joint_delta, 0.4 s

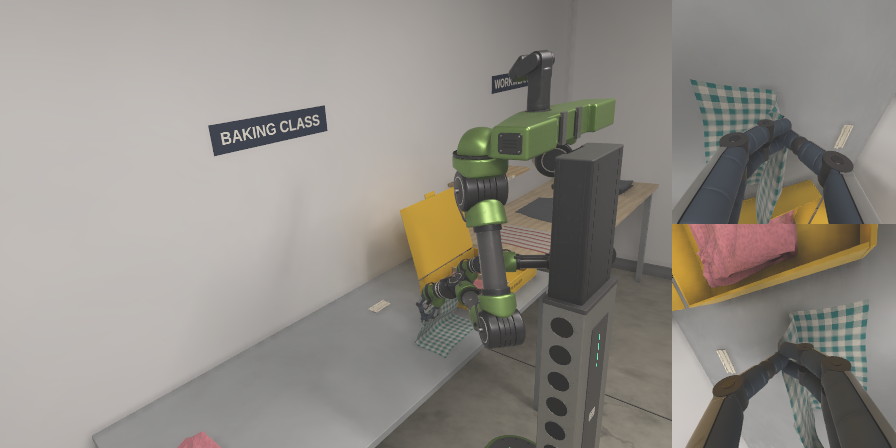R joints -33 -31 119 -53 -41 -114, 393 -123 135, 43 3 -90, -90 11 -42, 0, tips 0 -4 145, 12 4 147, -12 5 147. L joints -40 -30 119 -58 -49 -106, 381 109 134, 43 -2 -90, 89 15 42, 0, tips 0 3 145, 12 -1 146, -12 -5 147. Torso joints 753. Base. Camera -563 1288 1040, 72 -61 -32, -67 -74 -10

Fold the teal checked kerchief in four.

R340427479297412775500t500523486i500481490m500480489 L315439477354375732500t500478487i500516491m500520490 B500500500
